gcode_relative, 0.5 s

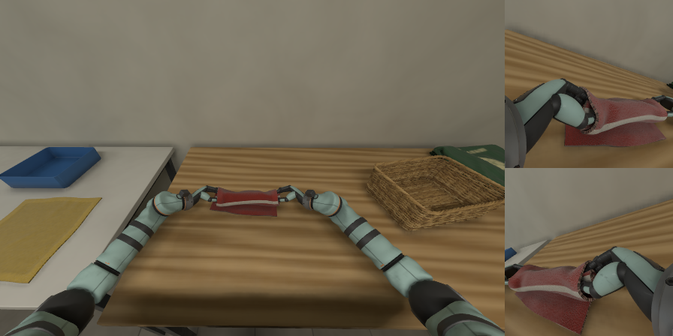R 610 -91 34, -3 92 -39, 99 -1 -11, 10, tips 12 30 103, 17 50 105, 3 54 104. L 609 121 33, -4 -92 -39, -99 -1 13, 10, tips 13 -32 103, 18 -54 105, 3 -55 104. Base. Head 0 30. Camera 172 0 544, 77 0 -64, 0 -100 0

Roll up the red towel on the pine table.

T1 G91 G1 X0.4 Y-3.1 Z0.4 A0.0 B0.0 C0.0 S10.6
T1 M100 (thumb) 0.0 -6.7 1.6
T1 M100 (index) 0.3 3.1 1.0
T2 G91 G1 X0.2 Y3.2 Z0.2 A0.0 B0.0 C0.0 S12.9
T2 M100 (thumb) -0.6 4.3 2.1
T2 M100 (index) 0.2 -3.1 1.5
T2 M100 (middle) 0.0 0.0 1.4
